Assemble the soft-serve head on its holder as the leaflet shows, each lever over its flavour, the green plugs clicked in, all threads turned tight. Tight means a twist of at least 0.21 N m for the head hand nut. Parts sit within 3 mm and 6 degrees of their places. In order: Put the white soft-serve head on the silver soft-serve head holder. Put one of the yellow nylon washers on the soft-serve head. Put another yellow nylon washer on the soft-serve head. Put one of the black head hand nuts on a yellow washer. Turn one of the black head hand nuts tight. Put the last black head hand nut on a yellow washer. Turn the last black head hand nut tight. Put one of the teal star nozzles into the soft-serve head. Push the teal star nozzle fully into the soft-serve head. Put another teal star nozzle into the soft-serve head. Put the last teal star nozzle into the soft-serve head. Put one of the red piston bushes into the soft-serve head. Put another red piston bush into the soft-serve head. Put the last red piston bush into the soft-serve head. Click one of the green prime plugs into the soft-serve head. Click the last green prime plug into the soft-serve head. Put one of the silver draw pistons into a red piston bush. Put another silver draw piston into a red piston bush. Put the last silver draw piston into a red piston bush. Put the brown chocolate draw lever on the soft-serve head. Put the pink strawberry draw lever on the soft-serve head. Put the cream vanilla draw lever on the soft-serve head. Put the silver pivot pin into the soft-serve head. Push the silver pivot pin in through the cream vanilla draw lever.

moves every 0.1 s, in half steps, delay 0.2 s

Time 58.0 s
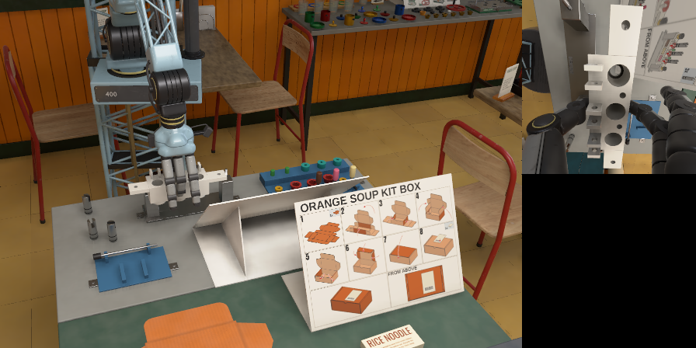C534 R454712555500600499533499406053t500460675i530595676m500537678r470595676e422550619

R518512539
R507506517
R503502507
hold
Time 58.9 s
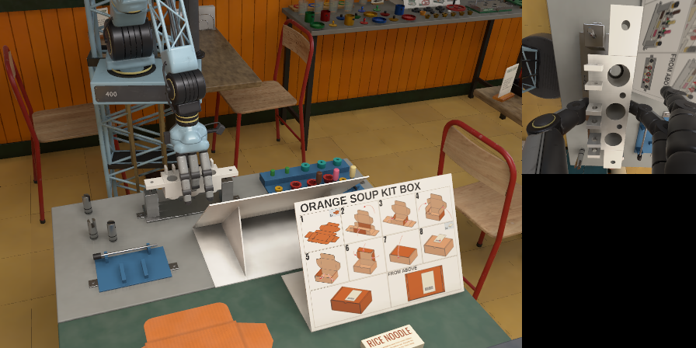C534 R459716565500600500533500406053t500460675i530595676m500537678r470595676e425550620

hold
R494496513
R489498529
R485498542500500498500
R485500544
R487504534
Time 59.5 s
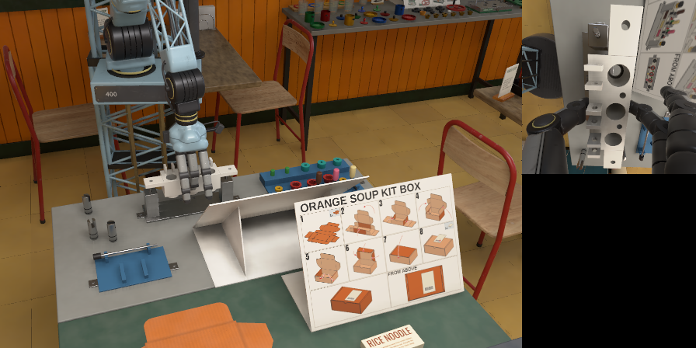C534 R457716569500600500533500406053t500460675i530595676m500537678r470595676e424548623

R490508523
R496506512
R497500504502500498500
hold
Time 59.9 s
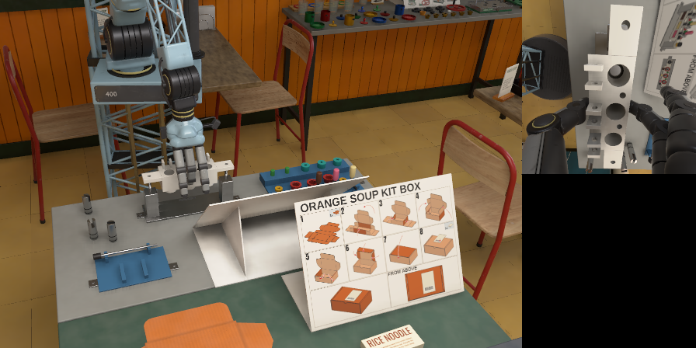C534 R455718575501600500533500406053t500460675i530595676m500537678r470595676e424548624

hold
hold
R500502502
R500506500
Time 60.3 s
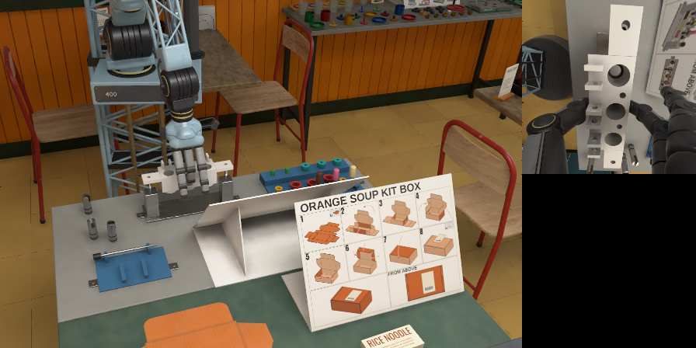C534 R455718575502600501534500406053t500460675i530595676m500537678r470595676e423548623

R500508500
R500506500
R500506502
R500508500
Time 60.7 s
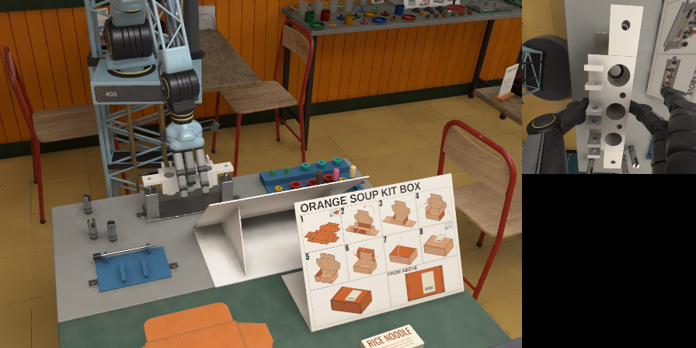C534 R455720575502600501533500406053t500460675i530595676m500537678r470595676e424549622

R500508500
R500508500
R498506502
R498506502
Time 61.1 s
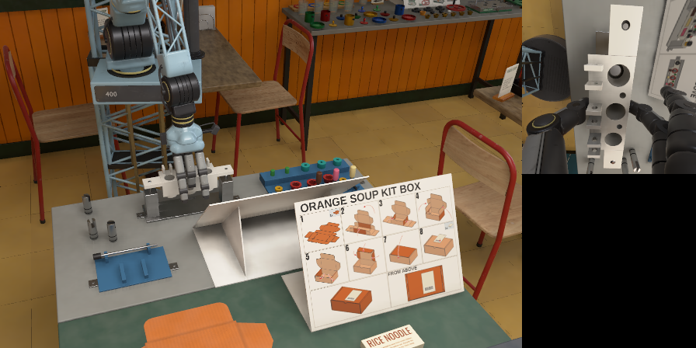C534 R455723575502600501533500406053t500460675i530595676m500537678r470595676e425550620

R500506500
R500508500
R500508500
R500496500
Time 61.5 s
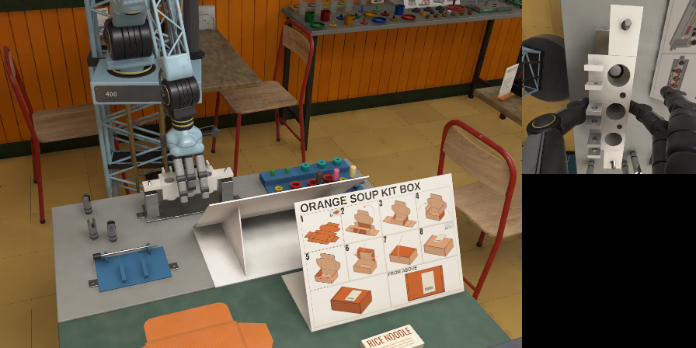C534 R455725575502600501533500406053t500460675i530595676m500537678r470595676e426551618

hold
hold
hold
hold
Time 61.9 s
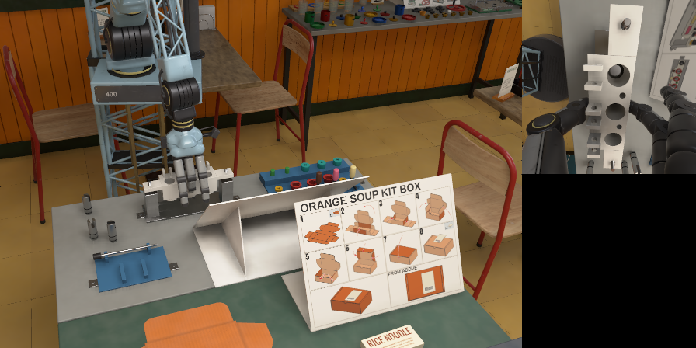C534 R455725575502600501533500406053t500460675i530595676m500537678r470595676e426551618

hold
hold
R500500500
R500504502
R500508502
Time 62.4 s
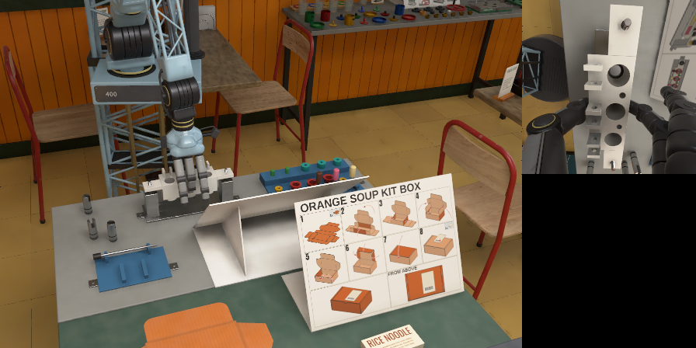C534 R455725575502600501533500406053t500460675i530595676m500537678r470595676e426552618

R500508500
R500508500
R500504502
hold
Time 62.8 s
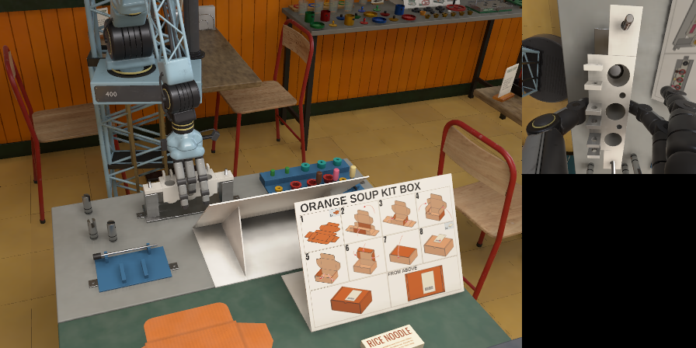C534 R455728575502600501533500406053t500460675i530595676m500537678r470595676e427553616

R500496500
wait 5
R500500502t500514497m500479495
Rt500501500m500498500
Rt500499500m500500501
R500500500t500499500m500500499
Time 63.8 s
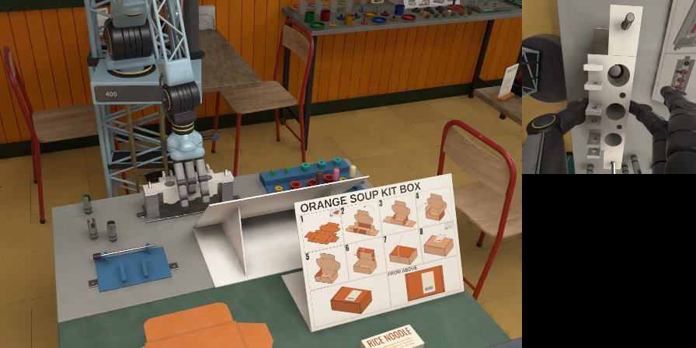C534 R455728575502600501533500406056t500459676i530595676m500539678r470595676e427553616

Rt500499500m500500499
Rt500499500
Rt500496500m500503500
Rt500492500i500514492m500507500r500514492
Rt500493500i500519489r500519489
Rt500497500i500523485m500504500r500523485
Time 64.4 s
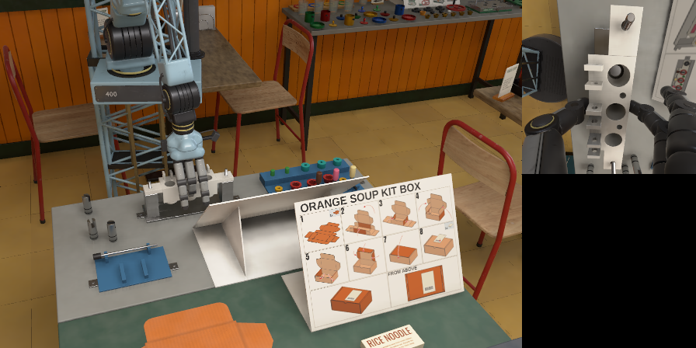C534 R455728575502600501533500406064t500455676i530597675m500542678r470597675e427553616

Ri500517488r500517488
Ri500511492r500511492
R500488500i500506495r500506495
R500466500
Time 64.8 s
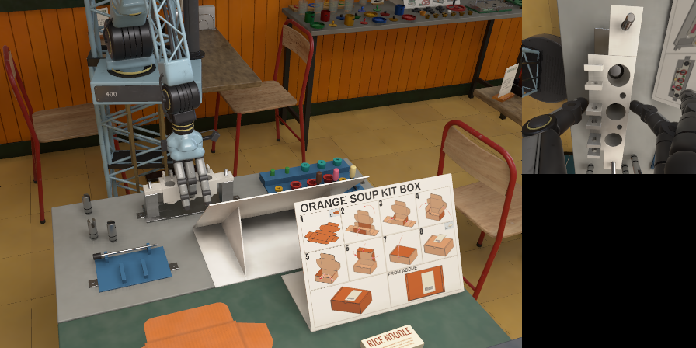C534 R455728575502600501533500406071t500452676i530622659m500546678r470622659e427553616

R506440503500504502500t500503500i500501499m500497500r500501499
R517420507500510502500t500507500i500503497m500494500r500503497
R539424512500518500500t500510500m500490500
R562458520502528500500t500511500m500489500
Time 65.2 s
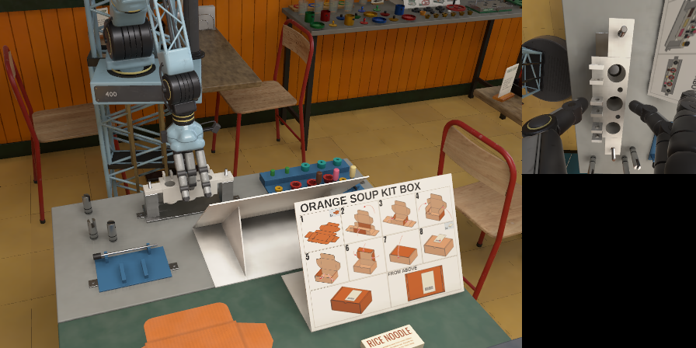C534 R457716576501600500530500405066t500454676i530621660m500544678r470621660e424547626

R577490524502534502500t500512500m500489500
R585506523502536502500t500512500m500489500
R583508525500538500500t500502500m500497500
R581510525500538500500t500508498i500502499m500487497r500502499
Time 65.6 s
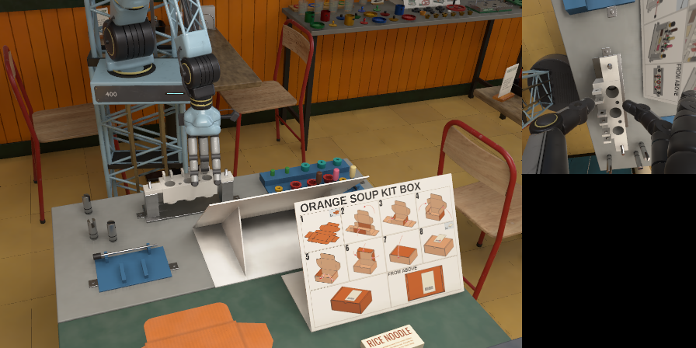C534 R472711581501600501507501400040t500467676i530621661m500531678r470621661e432546633

R583510527500536500500t500502500i500504496m500499500r500504496
R583508525500536500500t500504501m500497501
R581508525500538500500t500503500i500502498m500496500r500502498
R583510525500538500500t500512497i500495504m500481494r500495504
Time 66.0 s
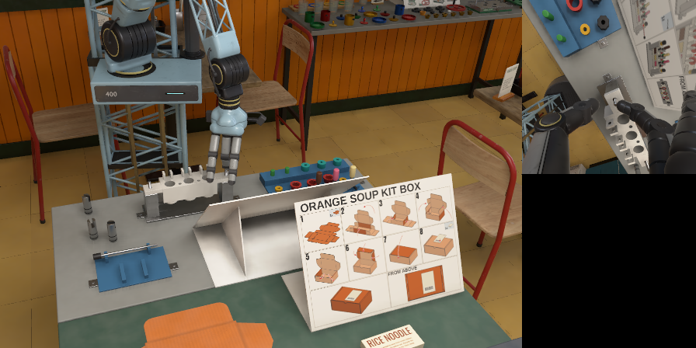C534 R490713586500600500478500402031t500471675i530623658m500525677r470623658e444549636

R583510525500536500500t500501500i500501499m500500501r500501499
R581510525500536500500m500506502
R579518524498536500500
R579534524498536500500
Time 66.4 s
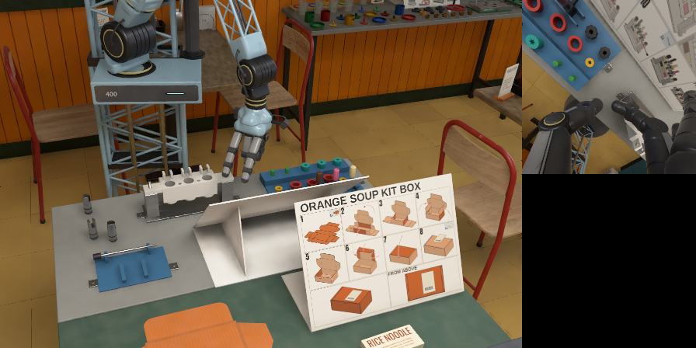C534 R508715592500600501452500412021t500476675i530623658m500520677r470623658e457554640

R568552521500530500500
R547570513500520500500
R525572508498512498500
R510558504
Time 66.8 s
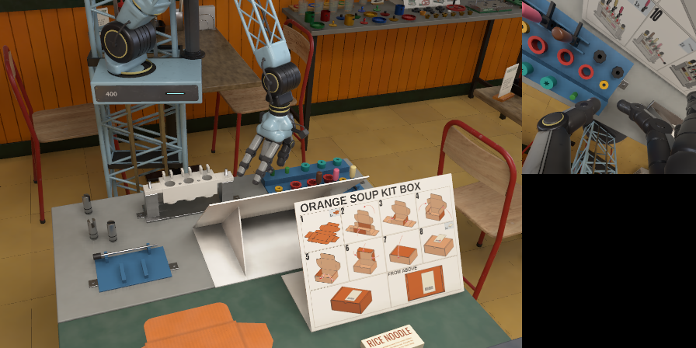C534 R522726596499600500433499425027t500474676i530625657m500524678r470625657e471563642

R500538502
R496520499
R498508500
hold
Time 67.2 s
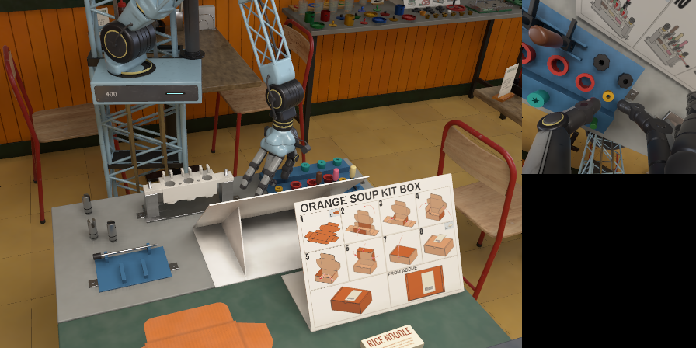C534 R523736597499600500432499427027t500474676i530625657m500524678r470625657e477568639

hold
hold
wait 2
R500514502
R501528504
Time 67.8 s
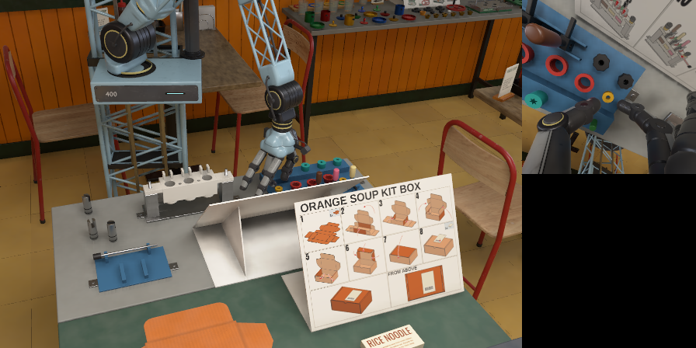C534 R523736597500600499432500427027t500474676i530625657m500524678r470625657e476568639

R502534502502500500500
R500528500
R498516500
hold
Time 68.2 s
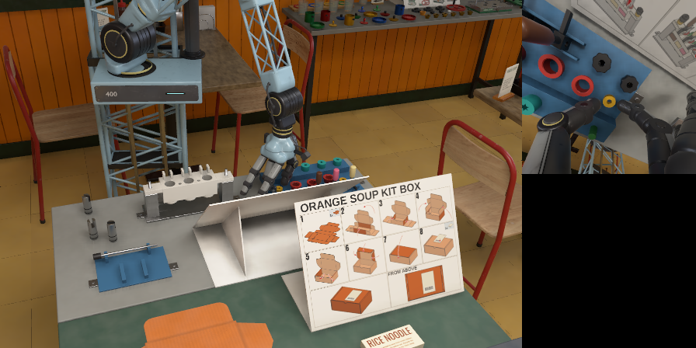C534 R523742597500600500432500427027t500474675i530625657m500524678r470625657e479572636

Rt500503500m500498500
Rt500504500m500496500
hold
Rt500501500m500500501
Rt500509497i500497503m500488496r500497503
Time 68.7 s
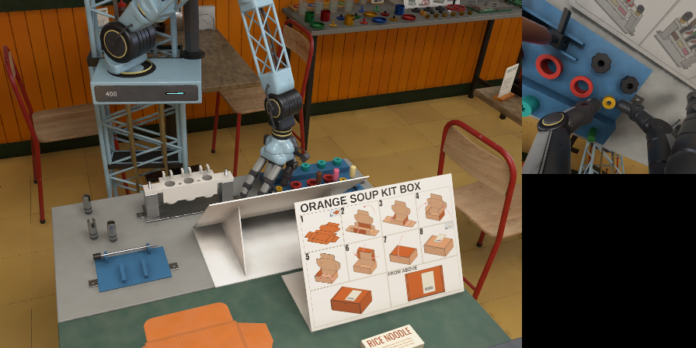C534 R523742597500600500432500427024t500475675i530625657m500522677r470625657e479572636

Rt500518494i500494505m500475490r500494505
Rt500524490i500493506m500467483r500493506
Rt500516494i500492506m500478490r500492506
Rt500511496i500492506m500485494r500492506
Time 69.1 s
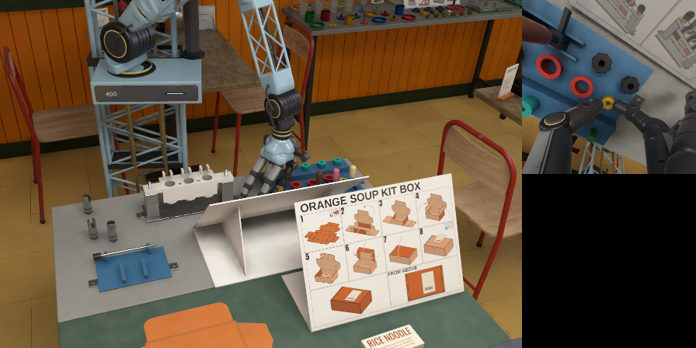C534 R523742597500600501432501427011t500480674i530621660m500514675r470621660e479572636

Rt500509497i500492506m500486494r500492506
R498498502t500510497i500492505m500485494r500492505
R498480502t500511496i500492505m500484493r500492505
R498450500i500492505m500483492r500492505
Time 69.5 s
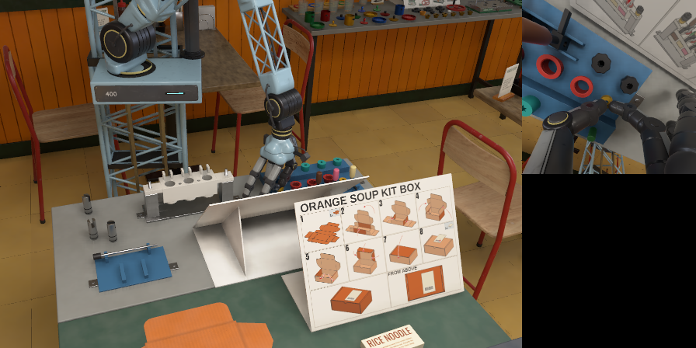C534 R523742597500600500432501427001t500485672i530612667m500509674r470612667e479572636

R498418500t500513494i500493504m500483491r500493504
R488406498m500482491
R473408492500500500500t500514494i500496502m500481490r500496502
R456418485502500498500t500515493i500497502m500480489r500497502
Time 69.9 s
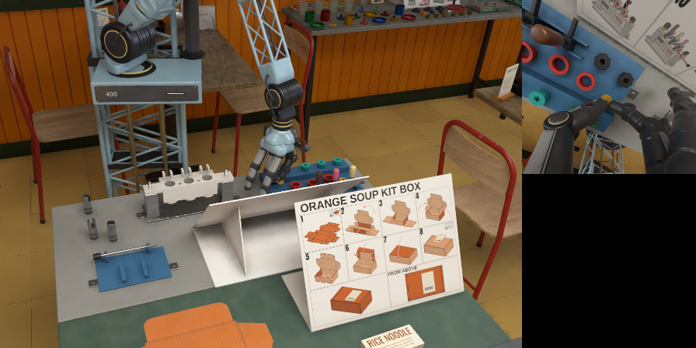C534 R523729597500600500432500427001t500484673i530602673m500509674r470602673e471563642

R436432480
R419452475504500499500t500517492i500497501m500478488r500497501
R411472472504500499500
R408482470505500497500t500518492i500497501m500477487r500497501
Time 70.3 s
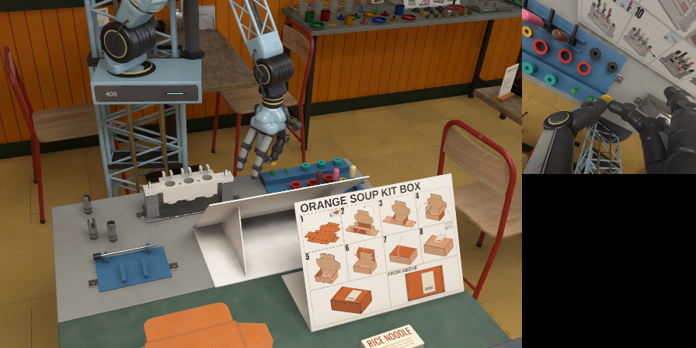C534 R512713594502600501432502427001t500484674i530599674m500508674r470599674e456552644

R405486471
R405488471502500498500
R409490472504500499500
R427498477504500499500
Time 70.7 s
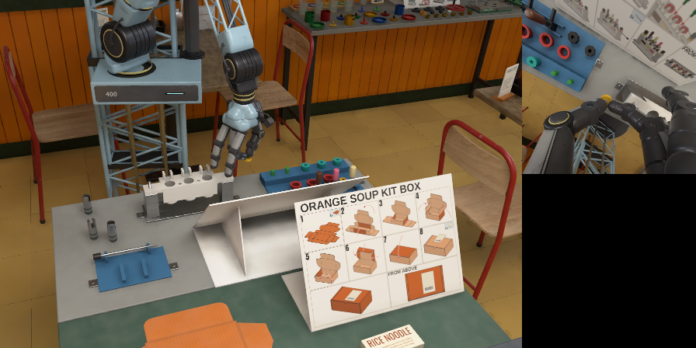C534 R492709587504600503432505427001t500484674i530596675m500508674r470596675e443547640

R458510485
R483518495
R496516499
hold
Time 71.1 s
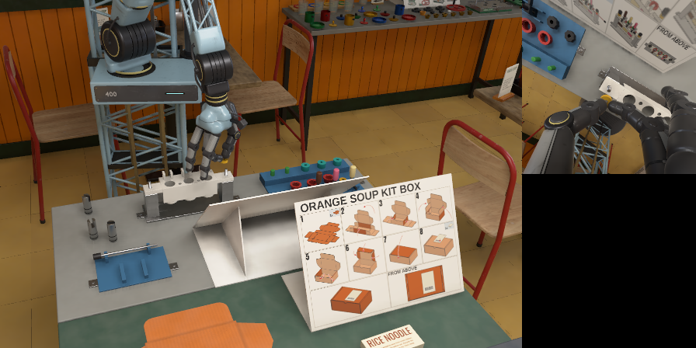C534 R479709583505600506432508427001t500484674i530596676m500508674r470596676e438547637

hold
R500500500
hold
hold
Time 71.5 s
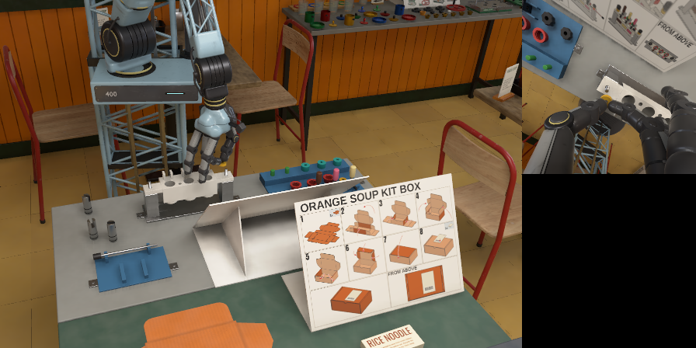C534 R479711583505600506432507427001t500484674i530596676m500508674r470596676e439547636

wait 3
R502500498
R505500495
R507502491
R507502491
R507502493
